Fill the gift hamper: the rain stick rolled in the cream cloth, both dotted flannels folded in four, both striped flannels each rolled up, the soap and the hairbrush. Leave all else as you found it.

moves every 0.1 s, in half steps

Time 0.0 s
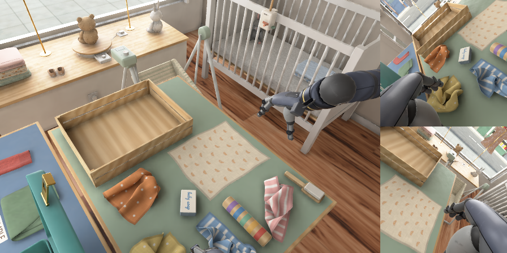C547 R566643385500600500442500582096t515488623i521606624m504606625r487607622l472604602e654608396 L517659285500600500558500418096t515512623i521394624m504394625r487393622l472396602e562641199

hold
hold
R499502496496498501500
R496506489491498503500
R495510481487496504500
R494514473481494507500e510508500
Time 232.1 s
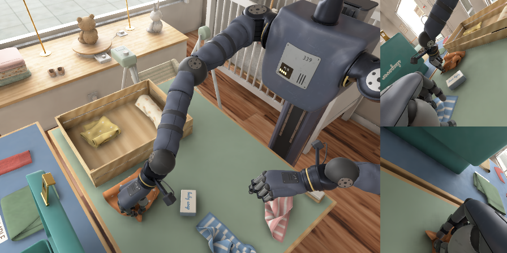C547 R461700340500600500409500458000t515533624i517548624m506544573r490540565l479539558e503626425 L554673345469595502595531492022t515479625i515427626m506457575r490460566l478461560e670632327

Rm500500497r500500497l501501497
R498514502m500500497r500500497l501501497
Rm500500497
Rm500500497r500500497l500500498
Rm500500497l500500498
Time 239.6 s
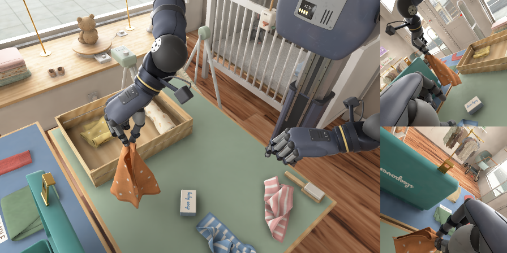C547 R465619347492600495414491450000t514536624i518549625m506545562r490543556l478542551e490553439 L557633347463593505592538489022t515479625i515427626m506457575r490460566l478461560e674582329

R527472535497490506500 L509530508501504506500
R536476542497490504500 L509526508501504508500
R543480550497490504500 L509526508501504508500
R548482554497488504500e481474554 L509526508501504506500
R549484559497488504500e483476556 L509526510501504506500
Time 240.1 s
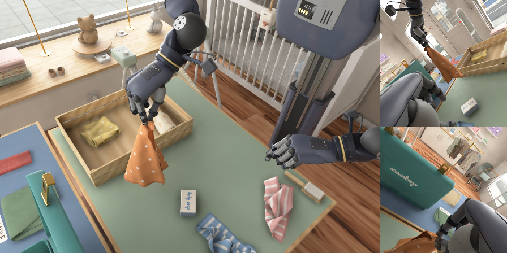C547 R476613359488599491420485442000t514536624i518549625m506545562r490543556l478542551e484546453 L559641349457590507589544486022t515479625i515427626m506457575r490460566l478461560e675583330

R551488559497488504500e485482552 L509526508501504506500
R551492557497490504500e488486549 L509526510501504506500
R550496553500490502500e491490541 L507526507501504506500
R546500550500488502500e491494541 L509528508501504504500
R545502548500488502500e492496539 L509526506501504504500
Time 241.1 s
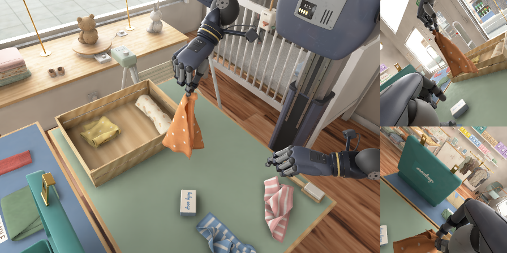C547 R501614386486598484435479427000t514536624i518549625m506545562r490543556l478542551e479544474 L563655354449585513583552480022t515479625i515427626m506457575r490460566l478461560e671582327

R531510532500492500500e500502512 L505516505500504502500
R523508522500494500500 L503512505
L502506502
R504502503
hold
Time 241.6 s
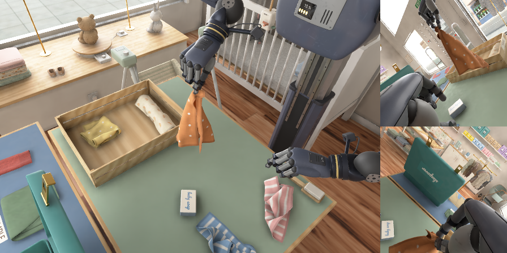C547 R505615390487598484438479425000t514536624i518549625m506545562r490543556l478542551e479545476 L564657354449585513582553478022t515479625i515427626m506457575r490460566l478461560e670583327

hold
hold
hold
hold
hold
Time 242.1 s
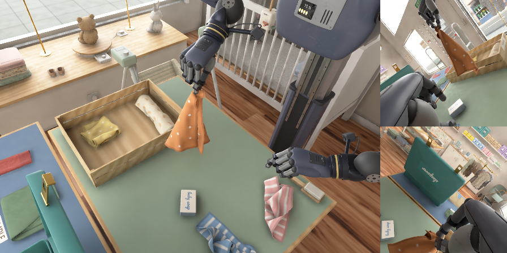C547 R505615390487598484438479425000t514536624i518549625m506545562r490543556l478542551e479545476 L564657354449585513582553479022t515479625i515427626m506457575r490460566l478461560e670583327

hold
hold
hold
hold
hold
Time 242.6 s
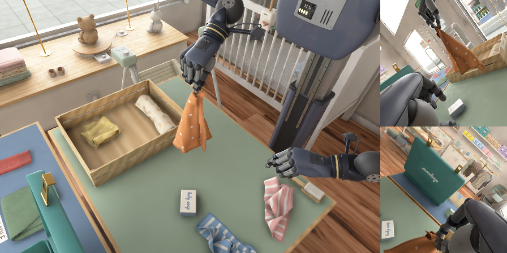C547 R505615390487598484438479425000t514536624i518549625m506545562r490543556l478542551e479545476 L564657354449585513582553479022t515479625i515427626m506457575r490460566l478461560e670583327

hold
hold
hold
hold
hold
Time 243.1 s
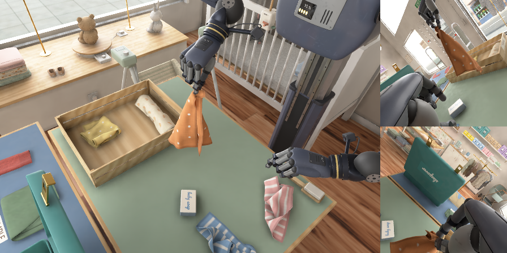C547 R505615390487598484438479425000t514536624i518549625m506545562r490543556l478542551e479545476 L564657354449585513582553479022t515479625i515427626m506457575r490460566l478461560e670583327

hold
hold
hold
hold
hold
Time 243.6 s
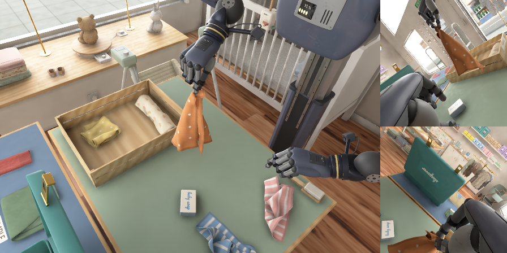C547 R505615390487598484438479425000t514536624i518549625m506545562r490543556l478542551e479545476 L564657354449585513582553479022t515479625i515427626m506457575r490460566l478461560e670583327

hold
hold
hold
hold
hold
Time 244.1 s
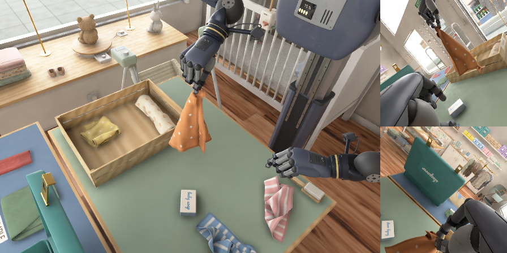C547 R505615390487598484438479425000t514536624i518549625m506545562r490543556l478542551e479545476 L564657354449585513582553479022t515479625i515427626m506457575r490460566l478461560e670583327

hold
hold
hold
hold
hold
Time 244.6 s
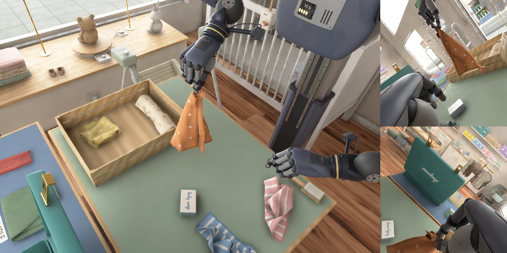C547 R505615390487598484438479425000t514536624i518549625m506545562r490543556l478542551e479545476 L564657354449585513582553479022t515479625i515427626m506457575r490460566l478461560e670583327

hold
hold
hold
hold
hold
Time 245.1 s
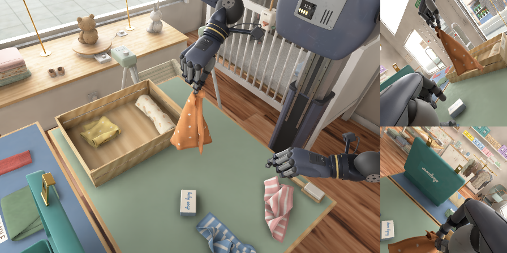C547 R505615390487598484438479425000t514536624i518549625m506545562r490543556l478542551e479545476 L564657354449585513582553479022t515479625i515427626m506457575r490460566l478461560e670583327

hold
hold
hold
hold
hold
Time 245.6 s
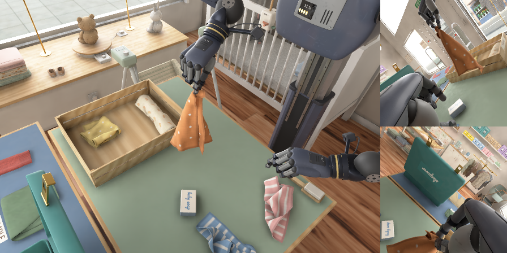C547 R505615390487598484438479425000t514536624i518549625m506545562r490543556l478542551e479545476 L564657354449585513582553479022t515479625i515427626m506457575r490460566l478461560e670583327

hold
hold
hold
hold
hold
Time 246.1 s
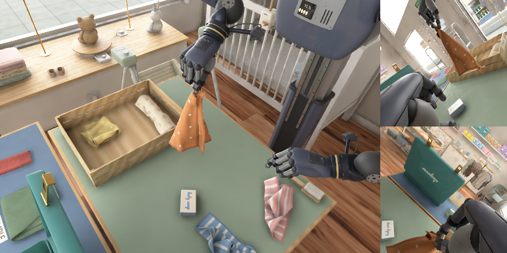C547 R505615390487598484438479425000t514536624i518549625m506545562r490543556l478542551e479545476 L564657354449585513582553479022t515479625i515427626m506457575r490460566l478461560e670583327

hold
hold
hold
hold
L482494499507500497500
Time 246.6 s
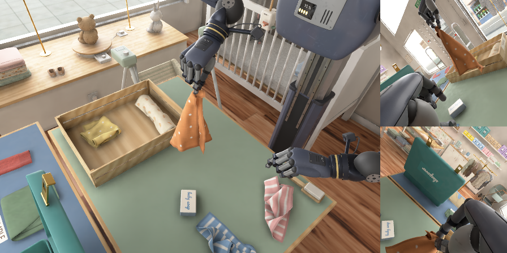C547 R505615390487598484438479425000t514536624i518549625m506545562r490543556l478542551e479545476 L563657354449585514582552479022t515479625i515427626m506457575r490460566l478461560e670583327

L462490500513498494500t500504500i500496500
L439484498520498489500
L425482498525496484500
L413480498529496483500
L413484502532496481500
